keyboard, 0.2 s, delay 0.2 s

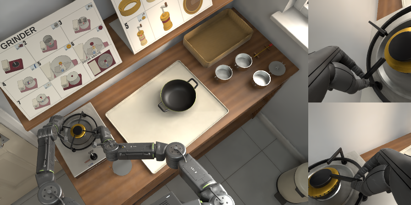R -318 1494 455, -72 67 16, 21 0 98, 0, tips 13 32 104, 14 47 106, 5 38 53, -8 35 47, -18 35 43. L -493 1492 494, -20 98 5, -21 0 -98, 0, tips 14 -30 105, 14 -45 106, 5 -38 53, -9 -35 47, -18 -35 43. Base. Camera 1629, -1 92 38, 100 1 0

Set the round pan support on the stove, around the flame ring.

R> d10 r16 s2 z6 thumb 0 -5 0 index -1 5 0 middle 0 1 2 little 0 -1 2 L> d3 r19 s1 z6 thumb 0 5 0 index 0 -7 0 middle 0 0 2 ring 0 2 2
